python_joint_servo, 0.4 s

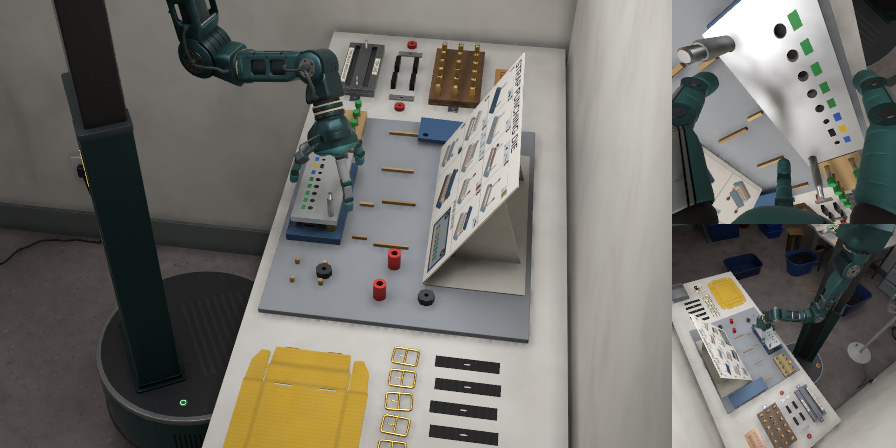R joints 48 2 104 -25 -76 -138, 295 -298 85, 3 1 -100, -1 100 1, 145, tips 0 -80 153, 72 42 153, -69 40 152. Torso joints 841. Base. Camera -193 -1729 1358, 24 70 -68, 94 -34 -2
arm.servo_j([0.837, 0.043, 1.816, -0.431, -1.323, -2.411])
arm.gripper.move(0.145)
arm.move_thumb(0.000, -0.080, 0.153)
arm.move_index(0.072, 0.042, 0.153)
arm.move_middle(-0.069, 0.040, 0.152)
torso.move(0.841)
base.move(0.000, 0.000, 0.000)

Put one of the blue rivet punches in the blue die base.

arm.servo_j([0.822, 0.058, 1.903, -0.420, -1.413, -2.458])
arm.gripper.move(0.125)
arm.move_thumb(0.000, -0.067, 0.153)
arm.move_index(0.073, 0.042, 0.152)
arm.move_middle(-0.051, 0.030, 0.152)
